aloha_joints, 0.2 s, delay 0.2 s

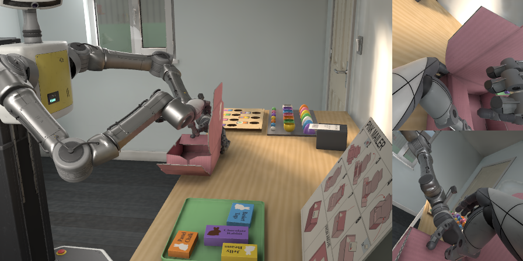R joints 45 30 -34 101 92 -44 -35, 650 56 971, 12 66 -75, 14 73 67, 80, tips 11 3 134, 25 99 135, 6 99 135, -11 100 131. L joints 68 54 -88 100 102 1 74, 685 51 904, -15 -96 -24, -94 7 33, 104, tips 9 9 133, 25 -113 135, 6 -113 135, -12 -113 132. Torso joints 694. Base. Camera 924 -1341 1347, -19 94 -28, 98 19 -3
[1.179, 0.951, -1.540, 1.744, 1.784, 0.015, 1.286, 1.00, 0.009, 0.009, 0.133, 0.025, -0.113, 0.135, 0.006, -0.113, 0.135, -0.012, -0.113, 0.132, 0.779, 0.524, -0.595, 1.757, 1.614, -0.761, -0.610, 0.77, 0.011, 0.003, 0.134, 0.025, 0.099, 0.135, 0.006, 0.099, 0.135, -0.011, 0.100, 0.131, 0.694, 0.000, 0.000, 0.000]

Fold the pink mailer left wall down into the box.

[1.120, 0.947, -1.464, 1.735, 1.727, -0.026, 1.291, 0.98, 0.009, 0.006, 0.133, 0.025, -0.114, 0.135, 0.006, -0.113, 0.135, -0.011, -0.113, 0.132, 0.766, 0.489, -0.602, 1.700, 1.626, -0.756, -0.685, 0.77, 0.011, 0.003, 0.134, 0.025, 0.099, 0.136, 0.006, 0.098, 0.135, -0.011, 0.100, 0.131, 0.693, 0.000, 0.000, 0.000]
